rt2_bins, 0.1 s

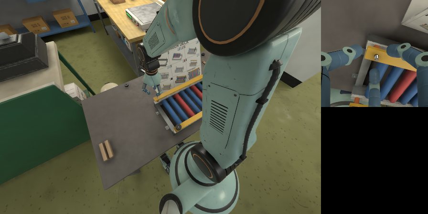R 391 7 140, -1 -1 -100, -22 -98 1, 41, tips 0 -29 147, 25 14 147, -25 15 147. Base. Head -31 60. Camera 30 176 645, 43 -26 -87, -51 -86 0

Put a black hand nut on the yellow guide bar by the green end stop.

0 146 134 124 128 127 131 181 128 128 128 128 128 128 128 128 128 128 128 128 128 128
